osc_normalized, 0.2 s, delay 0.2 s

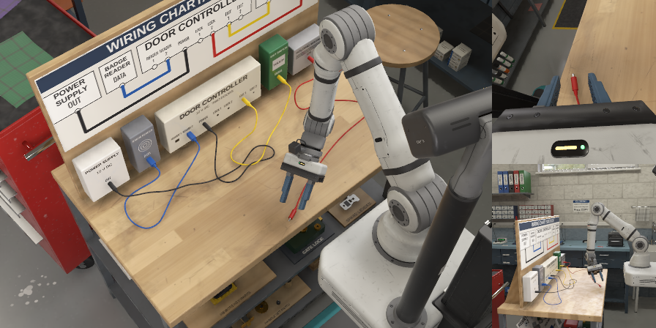R 352 102 46, -35 70 -62, 93 33 -16, 46. Base. Camera -303 753 1517, 46 -35 -81, -63 -77 -3

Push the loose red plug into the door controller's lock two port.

[-0.003, 0.001, 0.000, 0.000, 0.000, 0.000, 0.16, 0.000, 0.000, 0.000]
